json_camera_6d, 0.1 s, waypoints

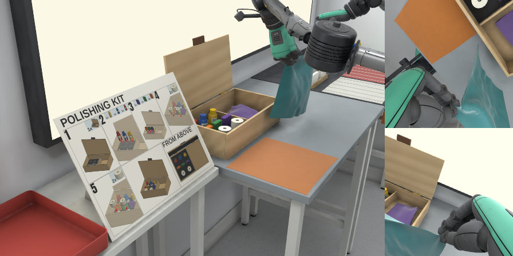R 435 -296 1498, -34 91 23, -80 -41 44, 0, tips 15 44 125, 24 51 125, 6 51 126, -10 43 56, -22 42 51. L 307 -222 1338, 63 20 75, 7 -98 21, 0, tips 15 -42 124, 24 -49 125, 6 -49 126, -10 -43 56, -22 -42 51. Base. Camera 1439, 0 -91 -42
{"right": {"position": [0.435, -0.296, 1.498], "rotation": [-0.497, 0.033, -0.867, -0.799, -0.407, 0.442], "gripper": 0.000, "thumb": [0.015, 0.044, 0.125], "index": [0.024, 0.051, 0.125], "middle": [0.006, 0.051, 0.126], "ring": [-0.010, 0.043, 0.056], "little": [-0.022, 0.042, 0.051]}, "left": {"position": [0.307, -0.222, 1.338], "rotation": [-0.774, 0.078, 0.628, 0.069, -0.976, 0.206], "gripper": 0.000, "thumb": [0.015, -0.042, 0.124], "index": [0.024, -0.049, 0.125], "middle": [0.006, -0.049, 0.126], "ring": [-0.010, -0.043, 0.056], "little": [-0.022, -0.042, 0.051]}, "base": [0.000, 0.000, 0.000]}

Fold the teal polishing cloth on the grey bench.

{"right": {"position": [0.436, -0.297, 1.499], "rotation": [-0.497, 0.018, -0.868, -0.796, -0.408, 0.447], "gripper": 0.000, "thumb": [0.016, 0.056, 0.121], "index": [0.022, 0.043, 0.123], "middle": [0.006, 0.044, 0.123], "ring": [-0.010, 0.043, 0.056], "little": [-0.021, 0.042, 0.050]}, "left": {"position": [0.307, -0.221, 1.337], "rotation": [-0.773, 0.076, 0.630, 0.071, -0.976, 0.205], "gripper": 0.001, "thumb": [0.016, -0.051, 0.121], "index": [0.022, -0.044, 0.124], "middle": [0.006, -0.045, 0.123], "ring": [-0.010, -0.043, 0.056], "little": [-0.021, -0.040, 0.052]}, "base": [0.000, 0.000, 0.000]}
